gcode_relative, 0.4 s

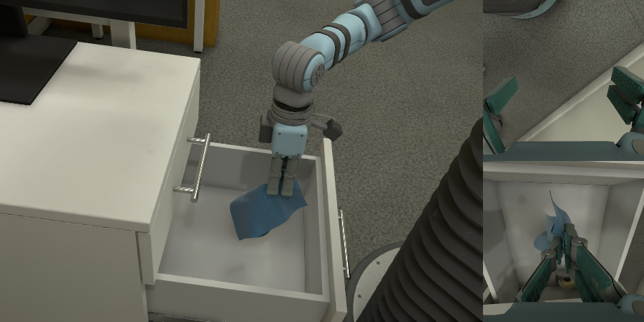R 265 -362 217, 3 10 -100, 69 72 9, 2. L 356 212 241, 0 0 -100, 0 100 0, 120. Camera 705 -31 774, -52 -51 -69, -76 64 10

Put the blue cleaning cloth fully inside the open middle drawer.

T1 G91 G1 X10.2 Y-47.7 Z-73.7 A-8.7 B-7.8 C-0.6 S0.0
